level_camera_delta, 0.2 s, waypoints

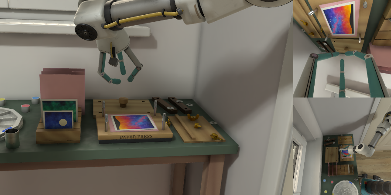R -54 233 926, 16 75 64, -92 -13 37, 24, tips 0 -18 199, 16 9 199, -15 9 199. Base. Camera 380, 2 30 95, 100 -5 0

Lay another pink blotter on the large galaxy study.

R450485515482539527500i500500500m500500500 B500500500
